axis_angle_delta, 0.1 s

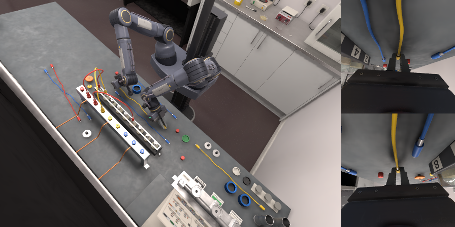R 467 -217 25, 2 -67 -74, 100 3 0, 11. L 453 226 25, -2 67 -74, -100 -3 0, 11. Base. Camera 904 463 956, -49 -24 -84, -67 72 18

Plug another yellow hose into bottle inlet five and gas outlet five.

right position: -0.1 0.7 2.4; rotation: 1.00 0.04 0.00 8.2; gripper: 0.0
left position: 0.0 -0.6 2.4; rotation: -1.00 -0.02 0.00 8.2; gripper: 0.0
base: 0.0 0.0 0.0
